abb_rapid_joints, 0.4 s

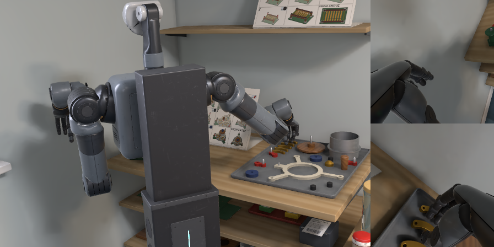R joints -4 47 18 74 24 -57 37, 429 -732 824, 0 -1 -100, 57 -82 1, 22, tips 17 27 124, 25 66 125, 6 65 125, -13 41 66. L joints 8 -2 1 144 -3 -114 -1, 434 259 1027, 0 0 -100, -100 0 0, 96, tips 17 13 122, 29 -106 123, 6 -107 125, -18 -107 121. Torso joints 677. Base. Camera -1263 365 1530, 91 -31 -29, -35 -94 -7
T_ROB_R: MoveAbsJ [-4.3,46.7,18.0,74.5,23.8,-56.8,37.4], vmax, fine, tool0;
T_ROB_R: g_MoveTo 21.9;
T_ROB_R: Set_thumb [17.3,27.4,123.6];
T_ROB_R: Set_index [25.3,66.3,124.8];
T_ROB_R: Set_middle [5.6,65.4,124.6];
T_ROB_R: Set_ring [-13.2,40.7,66.2];
T_ROB_L: MoveAbsJ [8.0,-2.2,0.7,143.8,-3.1,-114.4,-1.0], vmax, fine, tool0;
T_ROB_L: g_MoveTo 96.0;
T_ROB_L: Set_thumb [16.9,12.7,122.0];
T_ROB_L: Set_index [29.1,-106.0,123.5];
T_ROB_L: Set_middle [5.6,-106.9,124.6];
T_ROB_L: Set_ring [-18.0,-107.0,121.0];
Set_torso [676.8];
Set_base [0.0,0.0,0.0];

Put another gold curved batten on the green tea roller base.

T_ROB_R: MoveAbsJ [-3.6,46.3,17.5,72.9,23.5,-55.7,37.3], vmax, fine, tool0;
T_ROB_R: g_MoveTo 22.2;
T_ROB_R: Set_thumb [17.1,27.0,123.7];
T_ROB_R: Set_index [25.5,65.6,124.8];
T_ROB_R: Set_middle [5.6,66.7,124.8];
T_ROB_R: Set_ring [-13.4,40.8,65.7];
T_ROB_L: MoveAbsJ [8.1,-2.2,0.4,143.6,-3.3,-114.4,-0.8], vmax, fine, tool0;
